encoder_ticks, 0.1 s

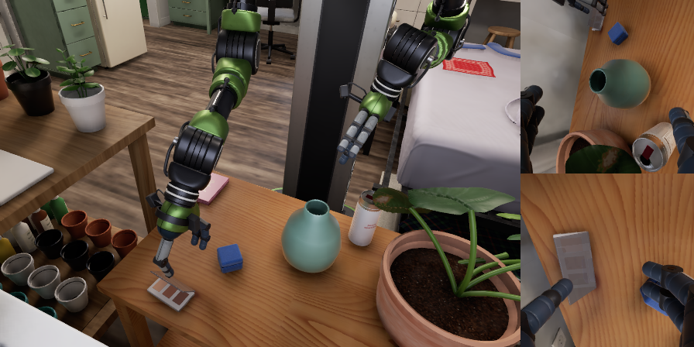R joints -14 12 72 -19 -48 -150, 592 -124 696, 0 0 -100, -99 14 0, 72, tips 0 -45 146, 12 44 147, -12 44 147. L joints -12 -35 140 14 -100 9, 327 126 867, 66 -25 -71, -75 -9 -66, 126, tips 0 75 145, 12 -74 147, -12 -74 147. Torso joints 609. Camera 959 180 1265, -74 -29 -61, -39 92 4
1893,2190,2864,1834,1502,341,72,0,-45,146,12,44,147,-12,44,147,1912,1646,3638,2210,915,2154,126,0,75,145,12,-74,147,-12,-74,147,609

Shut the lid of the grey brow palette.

1897,2193,2848,1832,1515,343,73,0,-45,146,12,44,147,-12,44,147,1912,1646,3638,2210,916,2154,126,0,75,145,12,-74,147,-12,-74,147,609
